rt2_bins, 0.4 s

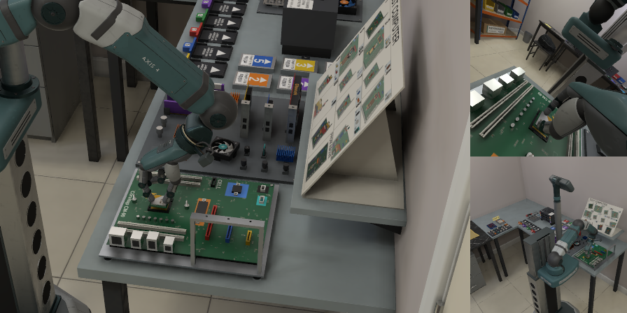R 24 475 47, 11 -1 -99, -2 -100 1, 6, tips 16 33 124, 16 63 125, 7 45 63. Base. Camera 1174 741 1040, -79 -8 -60, -11 99 2

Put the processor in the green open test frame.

0 128 128 120 130 127 127 255 128 128 128 128 128 128 128 128 128 128 128 128
